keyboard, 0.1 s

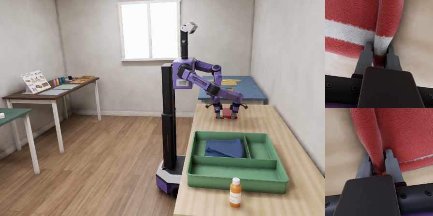R 606 812 2259, -13 96 25, 18 -22 96, 25. L 484 812 2278, 21 96 18, -17 22 -96, 24. Base. Camera 831, -1 30 95, 100 4 0

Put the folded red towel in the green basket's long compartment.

R> r1 w1 i1 x10 L> r1 w1 i1 x10
